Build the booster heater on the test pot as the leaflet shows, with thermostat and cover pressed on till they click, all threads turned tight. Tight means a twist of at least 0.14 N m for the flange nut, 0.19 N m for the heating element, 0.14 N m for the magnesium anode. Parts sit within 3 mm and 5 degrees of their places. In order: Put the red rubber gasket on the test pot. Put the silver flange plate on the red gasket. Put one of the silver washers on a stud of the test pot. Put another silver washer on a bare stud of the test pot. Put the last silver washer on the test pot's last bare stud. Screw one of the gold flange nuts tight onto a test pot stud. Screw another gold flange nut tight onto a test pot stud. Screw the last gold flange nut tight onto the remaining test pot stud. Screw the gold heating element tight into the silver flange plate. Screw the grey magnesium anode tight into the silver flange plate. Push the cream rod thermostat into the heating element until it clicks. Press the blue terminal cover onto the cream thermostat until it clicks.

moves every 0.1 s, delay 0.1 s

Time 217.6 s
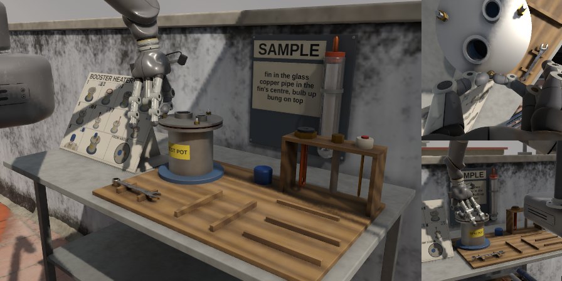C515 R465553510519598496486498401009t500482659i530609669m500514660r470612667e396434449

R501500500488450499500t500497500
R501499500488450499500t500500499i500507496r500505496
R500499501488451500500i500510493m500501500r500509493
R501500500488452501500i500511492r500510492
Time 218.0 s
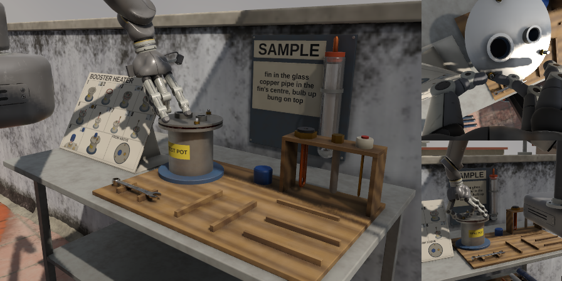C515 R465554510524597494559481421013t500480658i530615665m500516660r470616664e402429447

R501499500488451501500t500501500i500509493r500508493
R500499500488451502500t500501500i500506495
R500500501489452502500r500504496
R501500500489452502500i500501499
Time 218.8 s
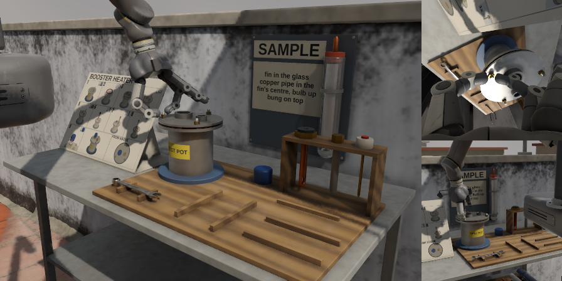C515 R466553510525597499577481560012t500481658i530624657m500516660r470620661e420421443

R499500500492454502500
R500499500495472502500
hold
hold
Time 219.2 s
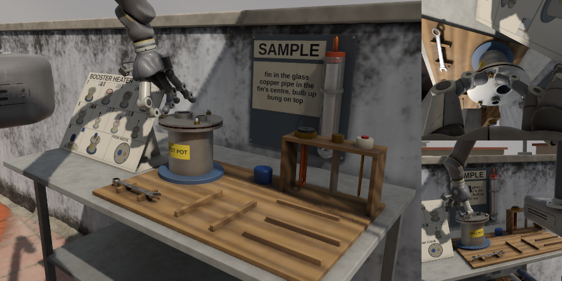C515 R466553510523597502543488589012t500481658i530625657m500516660r470620661e426419441

R499501500500501500500
Rt500504500m500496500
R501500499t500505500m500495500
R501500499500501499500t500505500m500495500
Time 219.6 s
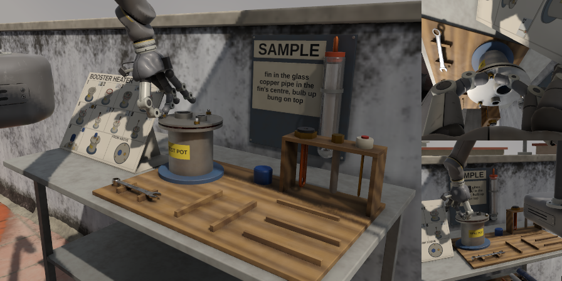C515 R465554510523597502544488589007t500483658i530625657m500514660r470620661e426419441

R501500500500502499500t500499500m500495500
R501501500501507500500t500502498i500498502m500495497r500503497
R501501500504523499500t500504497i500496503m500494496r500502498
R500501499508540498500i500495504m500495497r500502498
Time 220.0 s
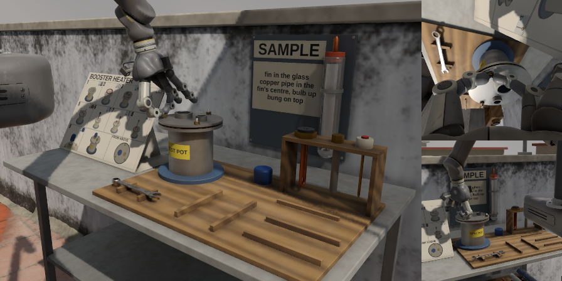C515 R466553510524597500558485580006t500483658i530623658m500512660r470619662e423420442

R500501499510548498500t500505498i500496504m500494497r500502498
R500501499510549498500i500497503m500493497r500502498
R501500499510549498500t500505498i500496503m500492496r500502498
R501501499511549498500i500499501m500491495
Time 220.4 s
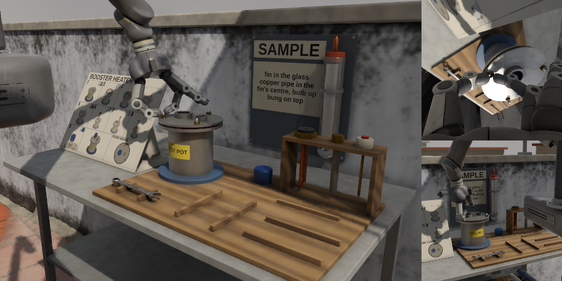C515 R466553510526597496596475516006t500484658i530618663m500513661r470616664e414423445

R501501499512549498500t500506497i500498501m500490495r500503498
R500501498512548498500
R500501498511548498500t500507497i500499501m500489494
R500501498511549498500t500507496i500498502m500488493r500501499
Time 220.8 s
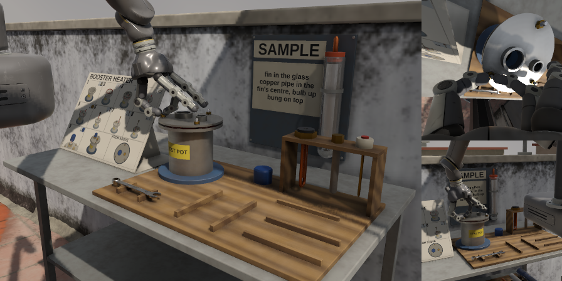C515 R466553510525597495578477442006t500484658i530616664m500513661r470619662e406427447

R500501498512549499500
R500501498512548499500t500509495i500500499m500487492r500498501
R500501498512548500500i500502499m500486492r500497502
R500501499512549500500i500499500r500496503
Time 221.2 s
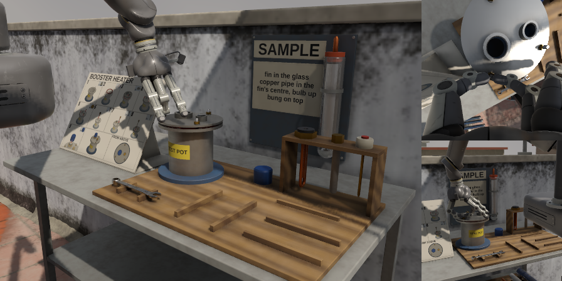C515 R466553510522598496516492402005t500483659i530615664m500512660r470617664e399432448

R500501499511549501500t500510494i500496503m500485492r500495504
R500501499510545502500
R500501499506527501500t500511493i500496502m500484491r500497502
R500501499502509500500
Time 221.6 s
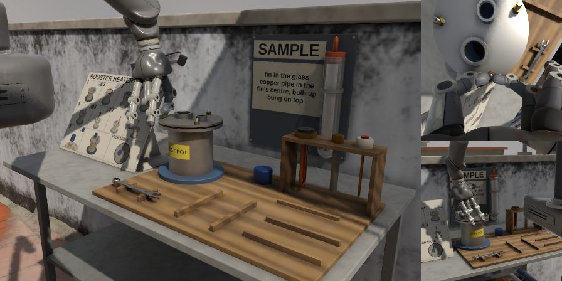C515 R465553510517598497456505411005t500483659i530611667m500512660r470612667e394436449

Rt500513492i500498501m500483490
Ri500499501r500498501
Rt500510494m500486493
R500501500499498500500t500503498m500495498r500500501
R500501500498494500500t500499500i500500499m500501500r500502499
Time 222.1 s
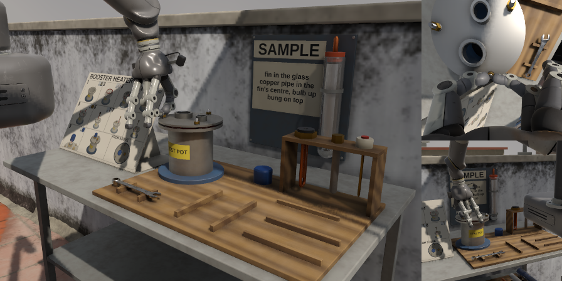C515 R465553510518598497455505411005t500483659i530609669m500512660r470610668e394436450

R500501499495477499500t500498500m500502500
R501501499491459499500t500496500i500501499m500504500
R501501500489451499500
R500501500488450499500
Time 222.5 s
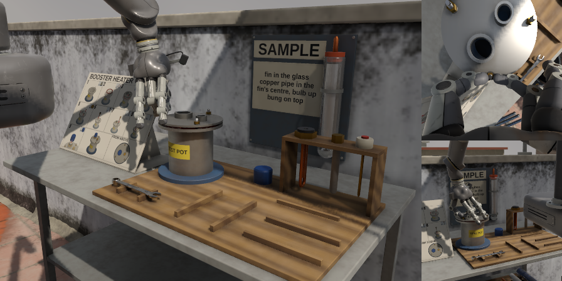C515 R466554509521598496506494400011t500480659i530610668m500515660r470611668e398433449

R500500500488451499500
R500499501488451500500
R501499500488452501500t500501500i500507496m500501500r500506496
R501499500488452501500i500509494r500508494
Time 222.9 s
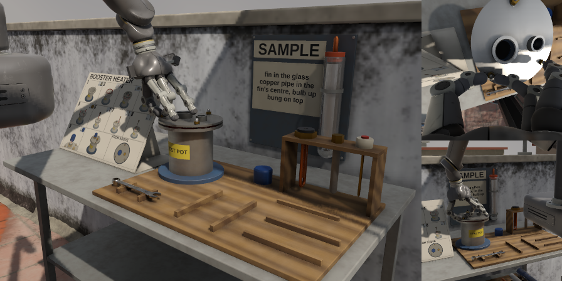C515 R466554510525597495572478435013t500479659i530612667m500516660r470613666e404428447

R500500500488451501500t500502499i500510493r500509493
R500500501488452502500i500507494
R501499501488452502500i500505495r500505496
R501499501489451502500i500504497r500504496
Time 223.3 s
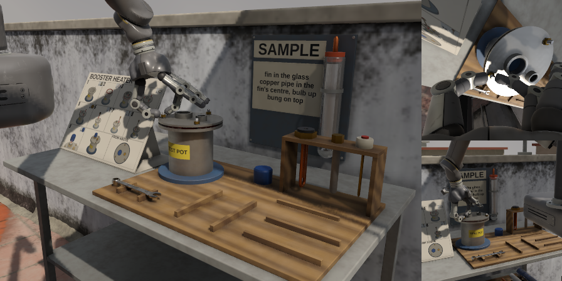C515 R466554510527596496596474507012t500481658i530622659m500516660r470621660e412424445

R500500500489452503500
R499500500489452503500r500504496
R500500500490451502500r500503497
R500500500492454502500
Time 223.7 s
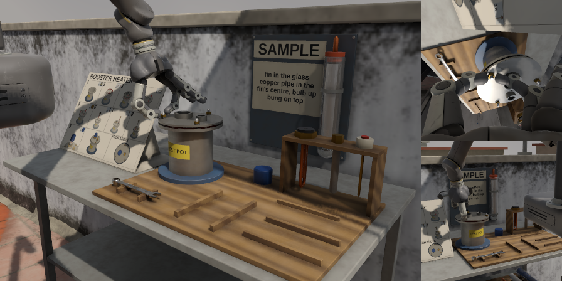C515 R466554510525597500564484575012t500481658i530625657m500516660r470621661e422420442

R500500499495473502500
R500499500499491501500r500503497
hold
R500500500500501500500r500503497
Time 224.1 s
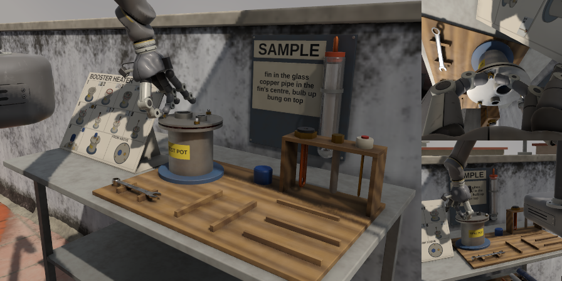C515 R466554510523597502543488589012t500481658i530625657m500516660r470619662e426419441

Rr500503497
Rt500504500m500496500r500506494
R500500499500501500500t500505500m500495500
R501500499t500505500m500495500
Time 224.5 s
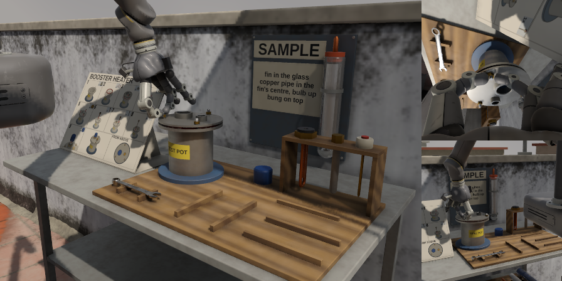C515 R466554510523597502544488589007t500483658i530625657m500514660r470618663e426419441

R501500500500502500500t500499500m500499500
R501500500501507500500t500502498i500499501m500495497r500505496
R501501500504523499500t500503498i500498502m500494497r500504497
R501500499508540498500t500504498i500497502r500502498
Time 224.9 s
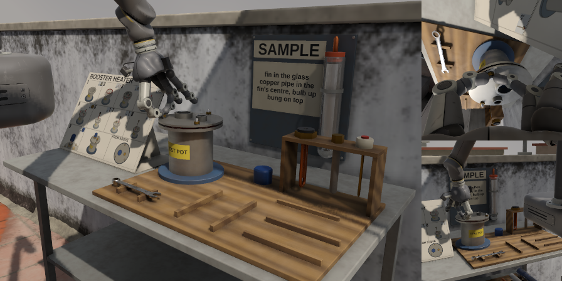C515 R466554510524597500559485580006t500483658i530624658m500513660r470621660e424420442

R501500499509548498500i500497503m500494497
R501500499510549498500t500505498i500497502m500493497r500499501
R501500499511549498500i500495504m500492496r500496503
R501501499511549497500
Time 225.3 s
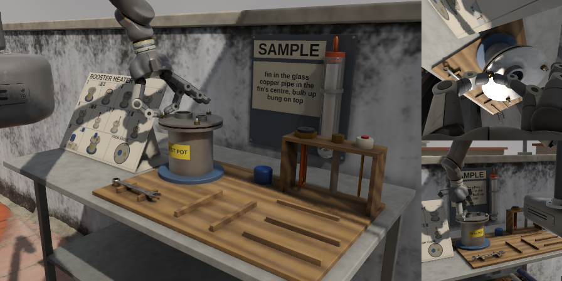C515 R466554510525597497596476515006t500483658i530619662m500513660r470620661e414423445

R501501499511548497500t500506497i500496503m500491495r500497502
R501501499512548498500t500507496i500497502r500497502
R501501499512548498500i500497502m500490494r500497502
R501501498512548498500
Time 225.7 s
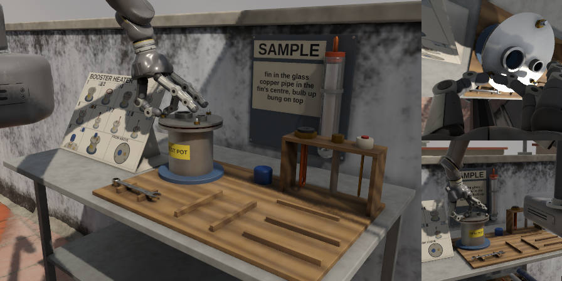C515 R466554510525597495578477442006t500483658i530615665m500512660r470615664e406427447

R501501498512549499500t500508495i500498501m500488493r500498502
R501501498512549500500
R501501499511549500500t500509495i500498501m500487493r500497502
R500501499511548500500
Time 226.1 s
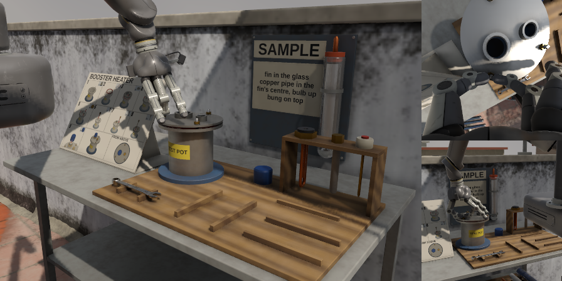C515 R466554510521598495515492402005t500483658i530612666m500512660r470613666e399432448

R500501499511548501500t500510494i500499501m500486493
R501501499510546502500t500511493i500499501m500485492r500499501
R501501499506528501500
R501501499502509500500t500512492i500498502m500484491r500498501
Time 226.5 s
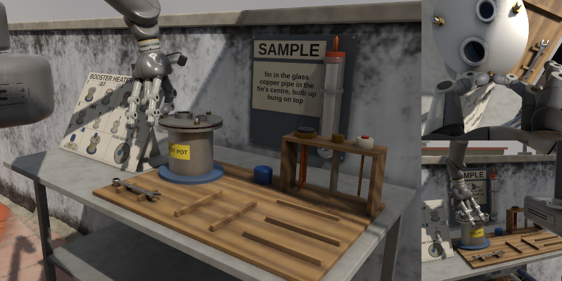C515 R465554510517598497455505411005t500483659i530611667m500512659r470611668e394436450

hold
Rt500513492i500497502m500483491r500498501
R500500500500500500500
Rt500514491m500482489r500498501
hold
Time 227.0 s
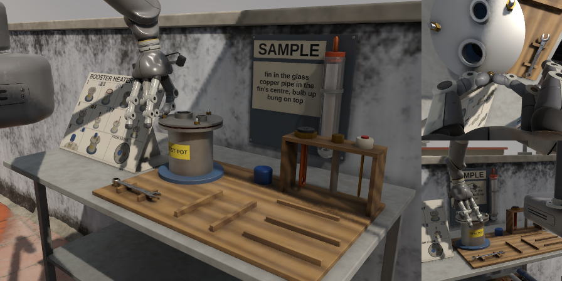C515 R465554510517598497454505411005t500483659i530608670m500512660r470607670e394437450

Rt500515490i500499501m500481488r500498501
Rt500513491m500483490
R501501499500499500500t500506497i500499500m500492497
R501501499499496500500t500499500i500500499m500501500r500501500
R501501499495481499500t500498500i500501499m500502500
R501501499491462499500t500496500m500504500
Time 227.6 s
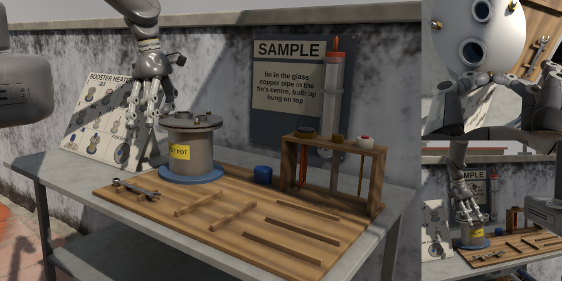C515 R466554509518598496466503406006t500482659i530607670m500512660r470608670e395436450

R501501499489452499500
R500501500489451499500
R500500500489451499500t500498500
R500499500488451500500
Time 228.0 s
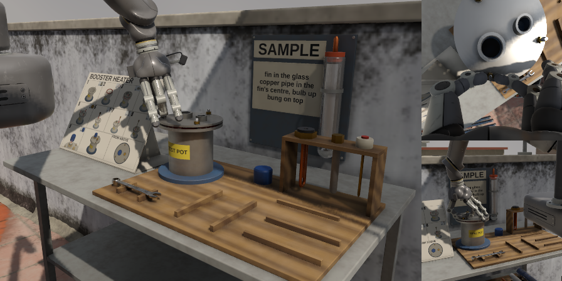C515 R466554509523597495539486409013t500479659i530608669m500515660r470608670e400431448

R501499500488451501500t500500499i500503498m500501500r500503498
R501500501488452501500t500501500i500504498r500504497
R500500500488452501500t500502500i500509494r500509493
R500500501488452502500t500502500i500510493r500510492
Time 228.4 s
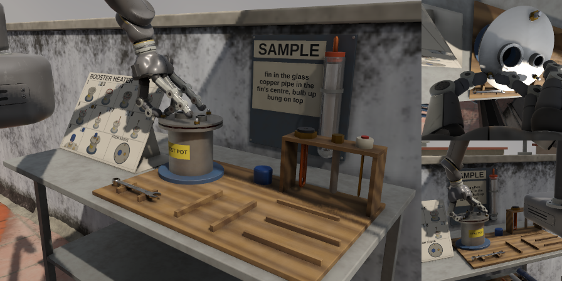C515 R466554510526596495590474464013t500479658i530613666m500516660r470612666e408426446

R500500501488452502500i500509493r500509493
R501499501489451503500i500507495r500507495
R500500500489451503500i500504496r500505496
R500499500490452502500i500503498
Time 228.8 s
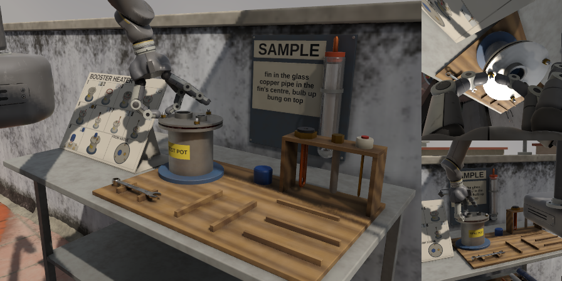C515 R466554510525597498589478541012t500480658i530623659m500516660r470623659e417422444

R500500499490452502500i500503498
R500500500491452502500i500503497r500501499
R500500500494468502500
R500499500498488501500i500501499
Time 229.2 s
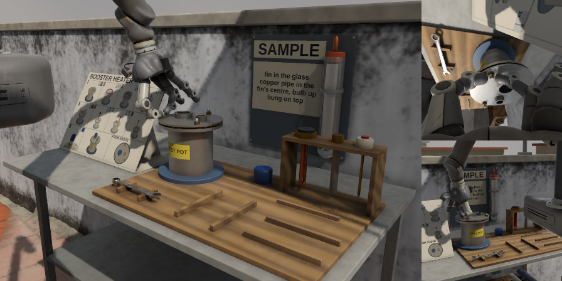C515 R466554510523597501545488588012t500480658i530623659m500516660r470624657e426419441

Ri500503497
hold
Rt500503499i500502498m500498500
Rt500505499m500495500
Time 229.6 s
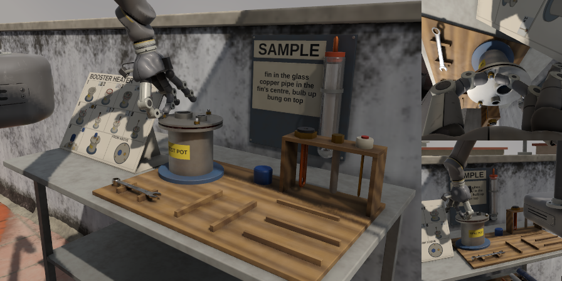C515 R466554510523597501544488589011t500481658i530622659m500516660r470624657e426419441

R500500500501501501500t500505500
R499500500501503501500t500504500i500503497m500495500
R500500500501505500500t500501499m500496498
R500501500503519499500t500510493i500500499m500483489r500496504
